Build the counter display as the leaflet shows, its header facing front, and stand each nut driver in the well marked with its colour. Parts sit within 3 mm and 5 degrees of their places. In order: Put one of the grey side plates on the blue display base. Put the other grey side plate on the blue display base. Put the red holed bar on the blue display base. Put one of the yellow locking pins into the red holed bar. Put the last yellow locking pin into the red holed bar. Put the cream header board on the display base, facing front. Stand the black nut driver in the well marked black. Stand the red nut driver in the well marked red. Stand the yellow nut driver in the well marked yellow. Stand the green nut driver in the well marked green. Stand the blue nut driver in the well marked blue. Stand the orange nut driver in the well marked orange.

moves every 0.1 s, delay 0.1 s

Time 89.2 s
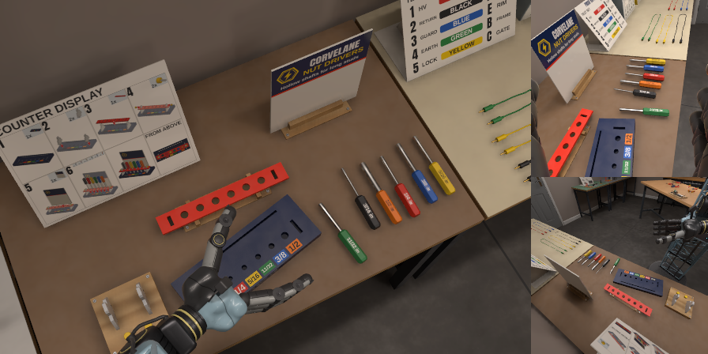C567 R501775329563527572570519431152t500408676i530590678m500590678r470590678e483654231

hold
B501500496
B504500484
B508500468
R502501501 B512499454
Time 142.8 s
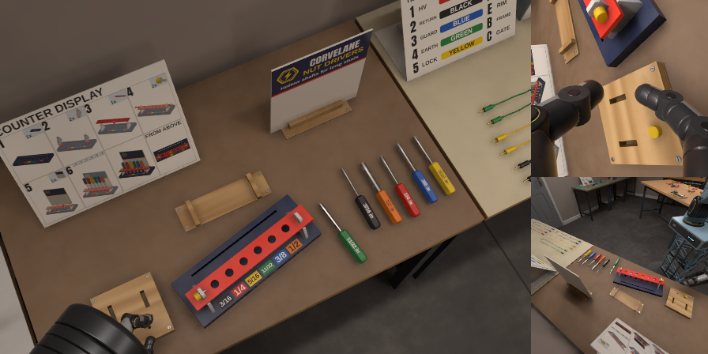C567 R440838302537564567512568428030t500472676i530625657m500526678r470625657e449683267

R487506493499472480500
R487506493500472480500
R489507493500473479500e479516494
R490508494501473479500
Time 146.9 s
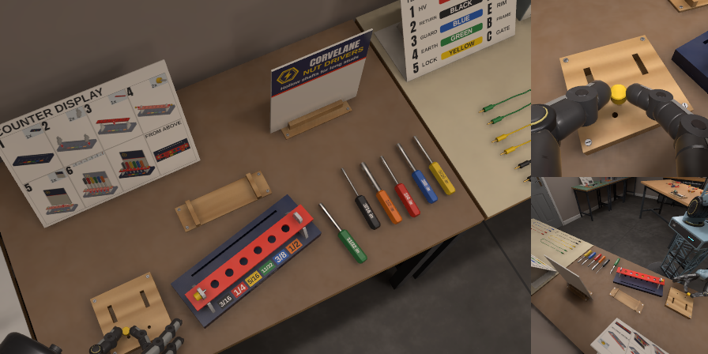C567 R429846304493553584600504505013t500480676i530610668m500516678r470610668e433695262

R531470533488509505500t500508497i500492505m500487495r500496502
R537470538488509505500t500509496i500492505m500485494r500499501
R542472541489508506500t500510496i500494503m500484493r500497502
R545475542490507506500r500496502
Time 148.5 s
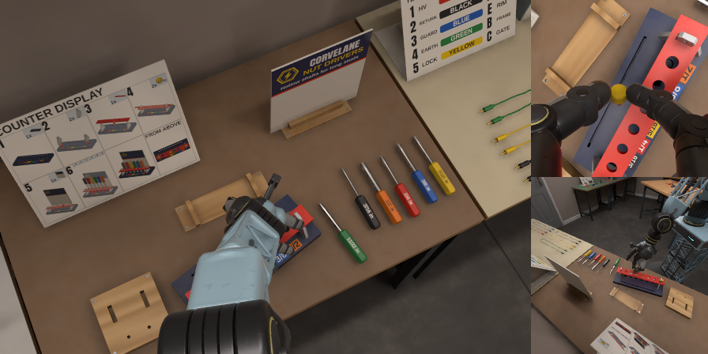C567 R500822365499592539588519456013t500480676i530595676m500516678r470601674e491665270

R554515529482510507500t500504498i500502499m500493497r500508495e503538550
R551518525481510507500t500505498m500491497e510543553
R544522519480511508500t500507498i500501500m500489496r500506496e516547553
R537523514479511509500t500509497m500486494
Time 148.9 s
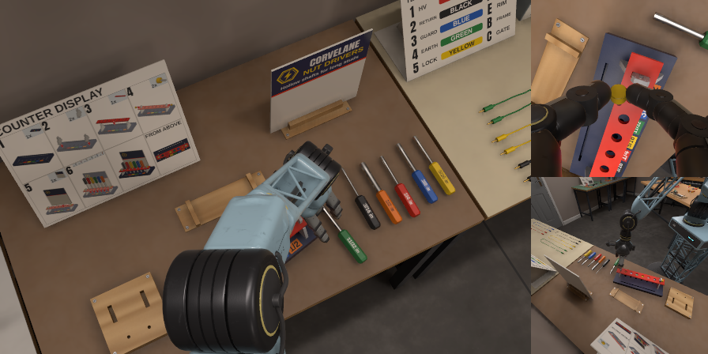C567 R522828377494599515579514440013t500480676i530596676m500516678r470605672e491680290

R529523509478510510500t500510496i500499501m500484493
R519521505479510511500t500510496i500498500m500483493
R508520501482509510500
R499518497489505507500i500499500
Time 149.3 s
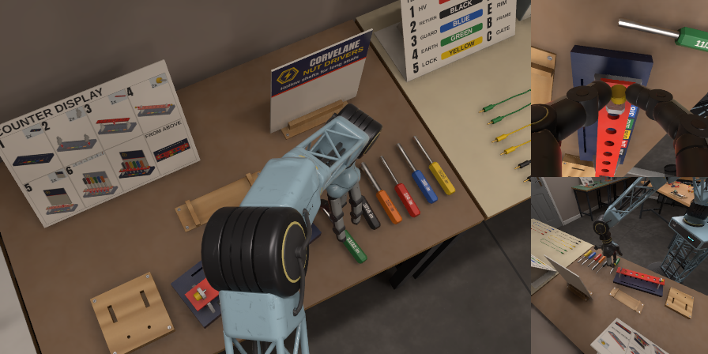C567 R534837381481597486567503426012t500480675i530595676m500516677r470604673e500700309

R494515495
R495508496t500509497m500485494
Rt500505498m500490496r500504498
R500500500500500500500t500504499m500493497
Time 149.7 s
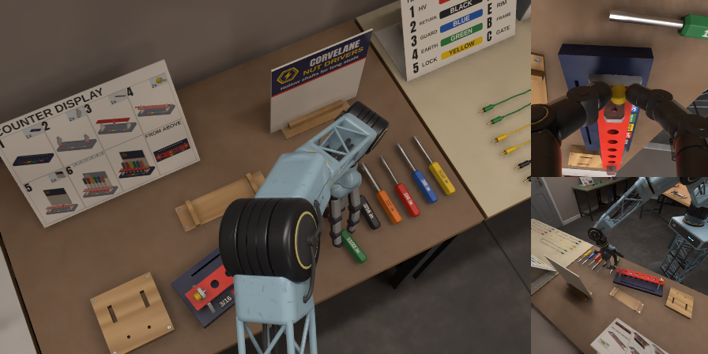C567 R533843379475594478564499423012t500480675i530595676m500516677r470604673e503708314

Ri500501500r500504497
R499500499500501500500i500502499
R496500497501502500500i500502499r500499500
R494500496502503499500i500502499r500497502
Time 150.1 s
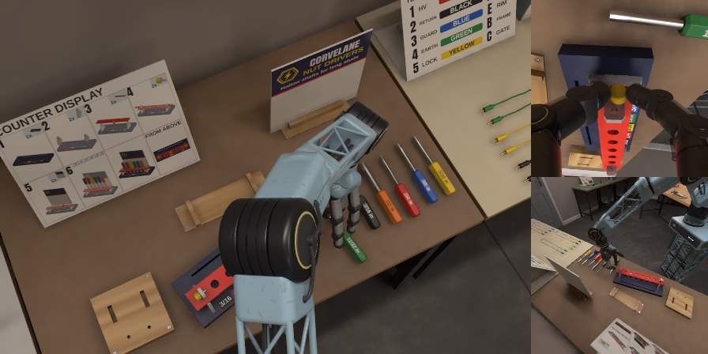C567 R533843379475594478564499423013t500480676i530596676m500516677r470608670e503708314

R492500496502504498500r500496502
R492500496502503498500
R491501494
R492501493r500497501
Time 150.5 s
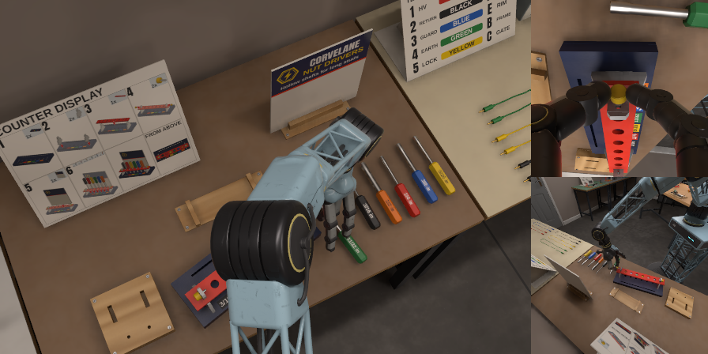C567 R530843378476595481560500420013t500480676i530597675m500516677r470603672e500705312

R494500496r500496502
hold
Rr500497501
hold
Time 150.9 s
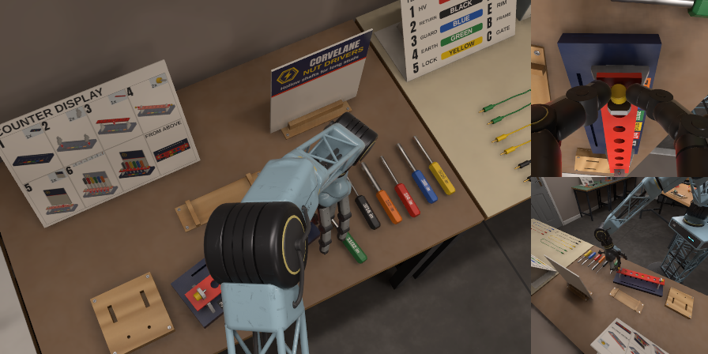C567 R528843376476595482560500420013t500480676i530597675m500516677r470600674e499704311

Rt500503499m500495498
Rt500501500m500499500r500502500
Rt500499500m500501500
R500500499501501499500r500501500
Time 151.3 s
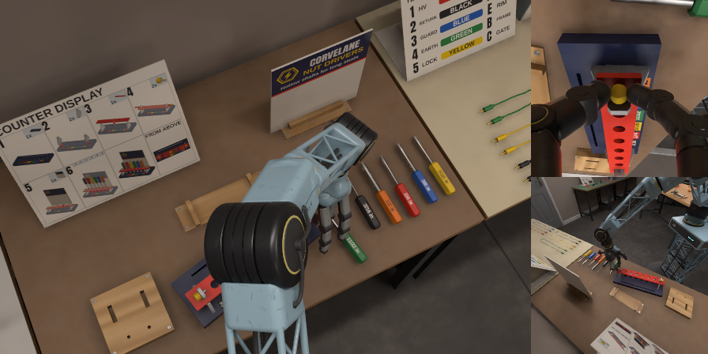C567 R528843376476595482560500420015t500479676i530597675m500517678r470600674e499704311

Rt500499500m500501500
Rt500498500
R501499501501499499500t500495500m500504500
R504498503t500494500i500512493m500506500r500511493
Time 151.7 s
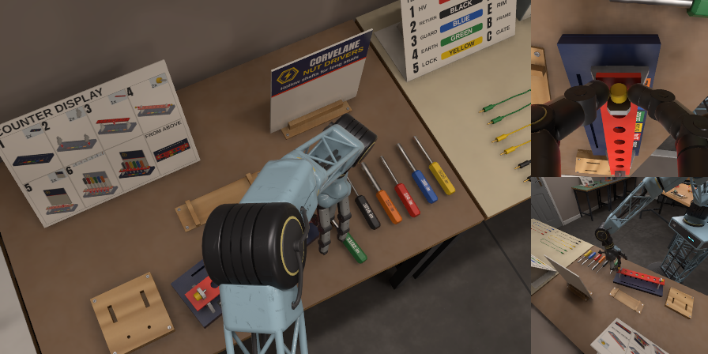C567 R528843376477596483559500420018t500477676i530597675m500518678r470600674e498703311

R505498505502498498500t500496500i500517490m500506500r500516490
R505500509503498496500i500516490r500516489
R500501512503498495500i500513491r500514490
R495500513503498495500i500510492r500510492
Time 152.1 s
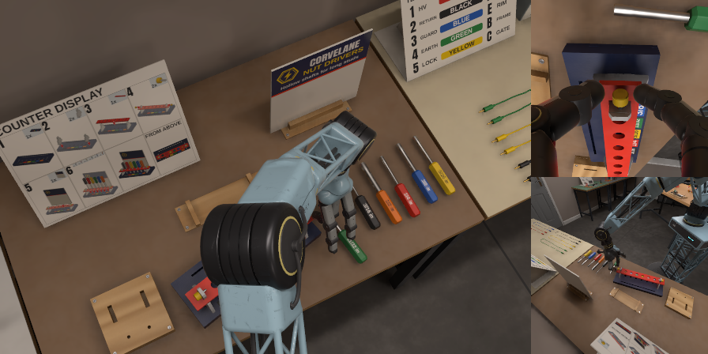C567 R530843379481597486562500421028t500473676i530613665m500524678r470615664e497703311

R493501511503498496500i500508494r500507494
R492501506503499497500i500506495
R492501501
R493500498
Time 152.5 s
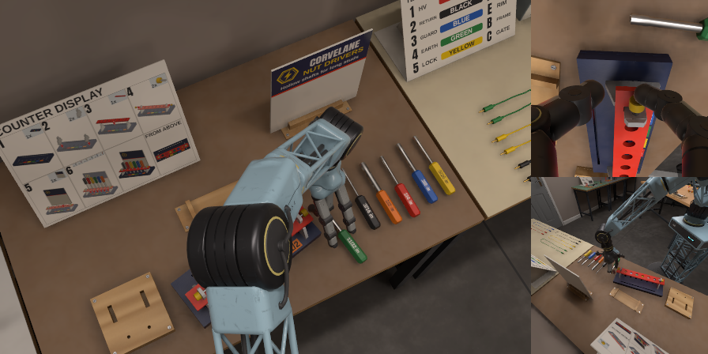C567 R527843382486598489563500423029t500473676i530623658m500525678r470624657e493704310

R494500496
R494499495
R494499495
R496500497
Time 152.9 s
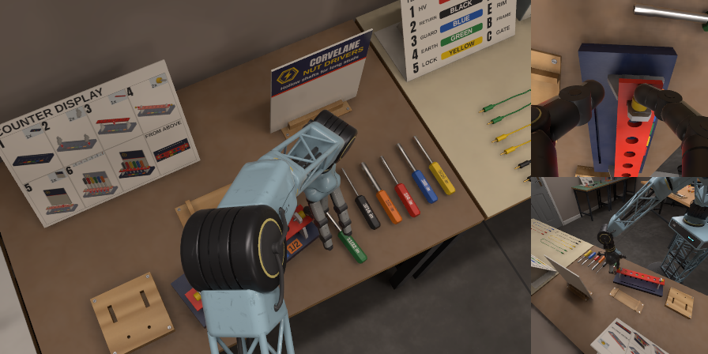C567 R524843381486598489563500422029t500473676i530624657m500525678r470624657e491703309

R498501498
R499500499
R500499500
R503499502
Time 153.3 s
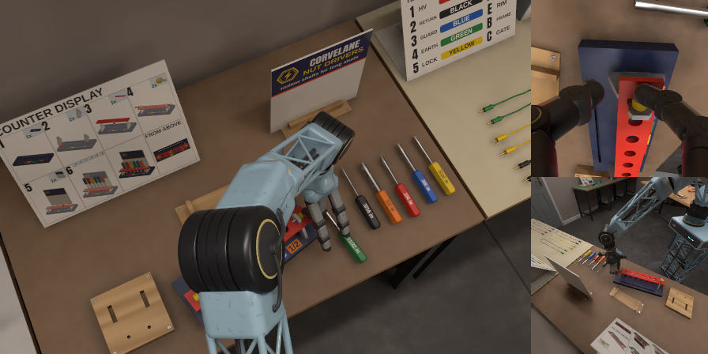C567 R523843380486598489563500422029t500473676i530624657m500525678r470624657e491702308

R508496503
R513490502
R514487500
R509491499
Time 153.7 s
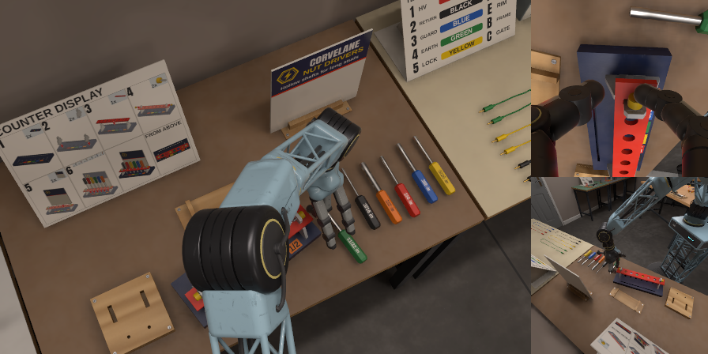C567 R527841381486598489563500422029t500473676i530624657m500525678r470624657e492702309

hold
hold
hold
Rt500493502i500497503m500507502r500497503
Rt500474506i500488510m500522504r500488510
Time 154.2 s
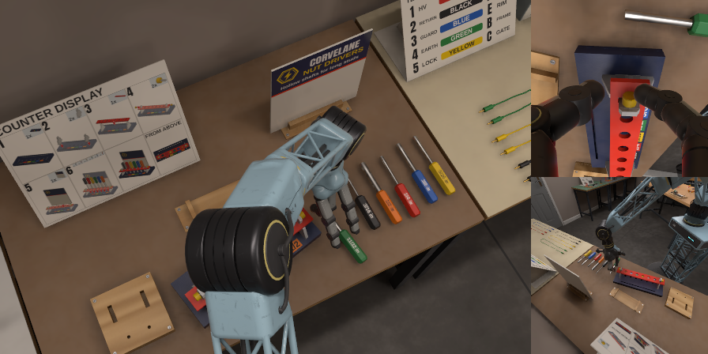C567 R528839381486598489563500422029t500473676i530624657m500525678r470624657e493701308

Rt500454505i500476517m500545505r500476517
Rt500444498i500473517m500547501r500474516
Rt500459495i500477512m500543495r500479511
Ri500487506r500487506
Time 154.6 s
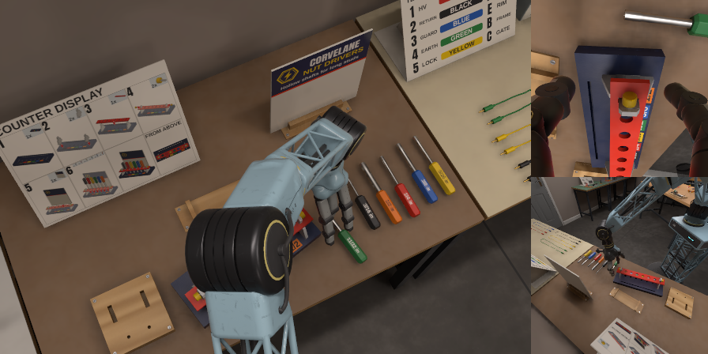C567 R528839381486598489563500422109t500433682i530603672m500565684r470603672e493701308

Rt500488496m500513496
Rt500492497
Rt500497498i500498500m500500499r500498500
R502496502501500499500t500502499i500495500m500496500r500495500
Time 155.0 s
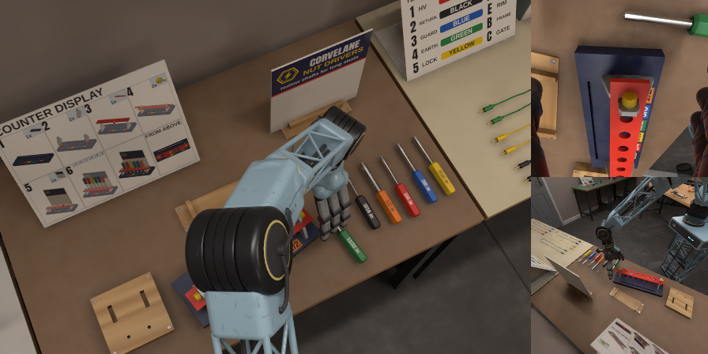C567 R528839381486598489563500422152t500409677i530591678m500590678r470591678e493701308

R505490504502500499500t500507500i500492500m500492500r500492500
R507485507506501497500t500509500i500491500m500490500r500491500
R509483510511502495500t500510500i500490500m500490500r500490500
R508481514516503493500t500509500i500490500m500490500r500490500
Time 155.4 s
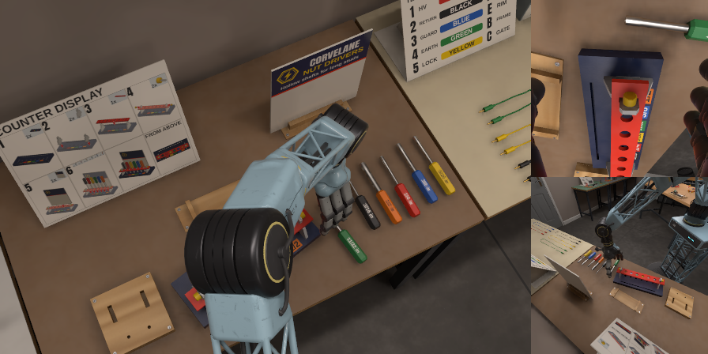C567 R530836383488599493563502422143t500415676i530582679m500581678r470582678e493698306

R508479519520503491500t500507500i500490500m500490500r500490500
R508478524522504489500t500506500i500490500m500489500r500489500
R508476527522504489500t500506500i500489500m500489500r500489500
R508474529522504488500t500507499i500489500m500489500r500489500
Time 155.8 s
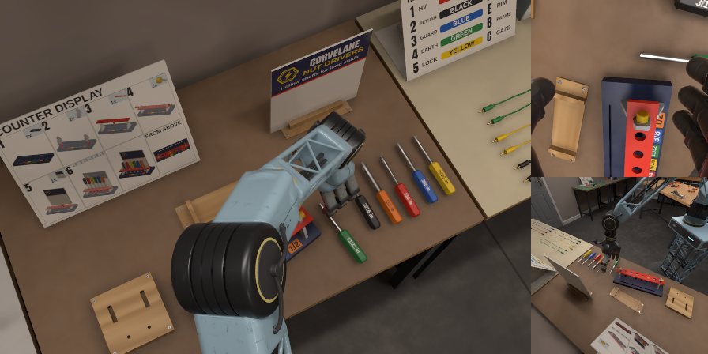C567 R534828391499598519560515422121t500425677i530569678m500568678r470569678e490689298

R509473531521505488500t500508499i500489500m500489500r500489500
R508472531519505488500t500509499i500489500m500489500r500489500
R507471531517505489500t500509500i500489500m500489500r500489500
R507470530514505490500t500510500i500489500m500489500r500489500
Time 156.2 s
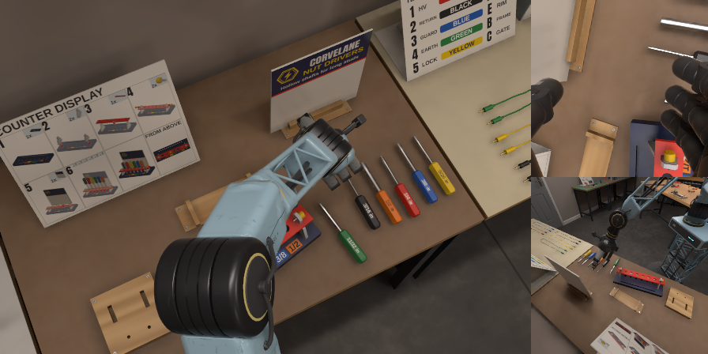C567 R538816404515588545559528424098t500433676i530556678m500555678r470556678e486683292

R506469530512505490500t500510500i500489500m500488500r500489500
R506469529509504491500t500511500i500489500m500488500r500488500
R505469526506504492500t500510500i500488500m500488500r500488500
R506469523502505493500t500510500i500488500m500488500r500488500
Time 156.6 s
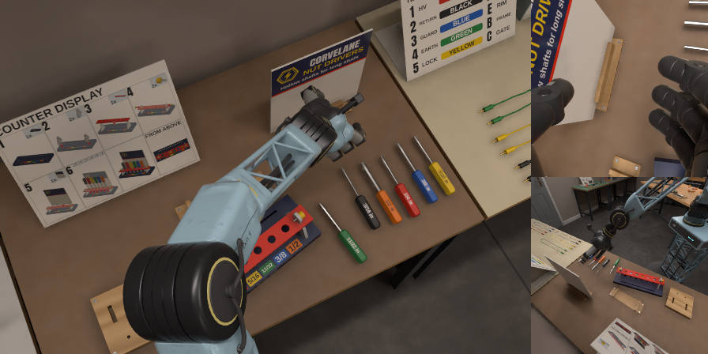C567 R540804416529577557558533426074t500444676i530542678m500541678r470542678e477686291

R504469522499505493500t500511500i500488500m500488500r500488500
R503469522496505493500t500511500i500494500m500494500r500494500
R504469520494506494500t500512500i500494500m500495500r500494500
R503473517491506495500t500512500
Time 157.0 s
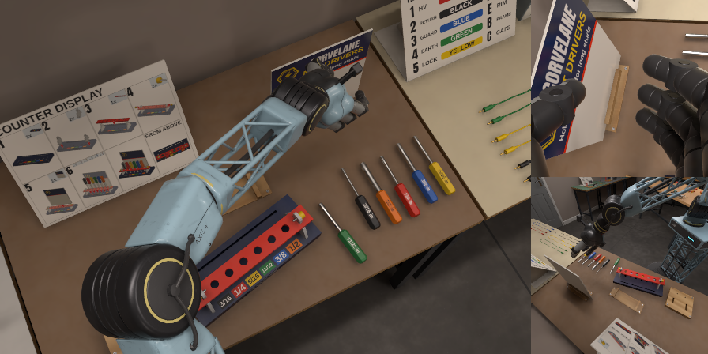C567 R543790426539574555556528422049t500456676i530529679m500528678r470529678e461699294

R501478515489506496500t500512500
R501484512488506497500t500504499i500497499m500497499r500497499
R501489509488505498500t500501500i500499500m500500499r500500499
R501494507490504499500t500503500m500501500
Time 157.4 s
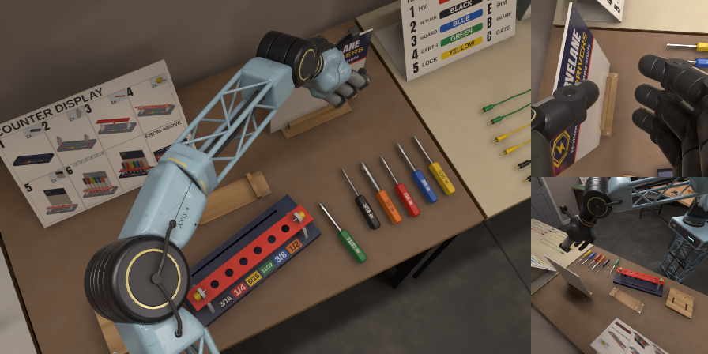C567 R543781432548578540551513415034t500468676i530526678m500525678r470525678e458712301

R500497506492504499500t500504499i500499500m500499500r500499500
R498500507494502499500t500511497i500495498m500495499r500495499e507520514
R496502509497501499500t500502500i500501500m500501500r500500501e504519511
R496503507t500500501e501513507
